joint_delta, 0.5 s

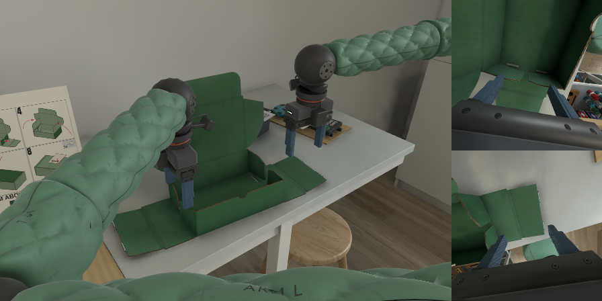R joints 79 45 -88 115 80 -88 86, 683 -139 98, 0 0 -100, -27 -96 0, 80. L joints 76 43 -85 101 78 -87 -48, 788 179 80, 2 0 -100, -96 27 -2, 85. Torso joints 668. Base. Camera 270 556 567, 60 -61 -52, -71 -70 0

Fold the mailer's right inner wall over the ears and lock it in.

R467594476510467549425500 L496494496489505497494501 T499
